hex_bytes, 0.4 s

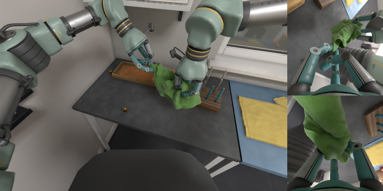R 147 339 325, 0 100 0, 100 0 3, 10, tips 0 22 115, 8 7 144, -6 -1 142. L 33 290 413, 59 75 -30, 69 -66 -31, 14, tips 0 -28 101, 8 -3 146, -8 -3 146. Base. Head -1 47. Camera 566, 0 74 68, 100 0 0

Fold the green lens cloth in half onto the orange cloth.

80A8028047FF80D84CFFF8008008008008008008008008007D582378484B8127F3FFF8007FF80C800800800800800800800800800800800
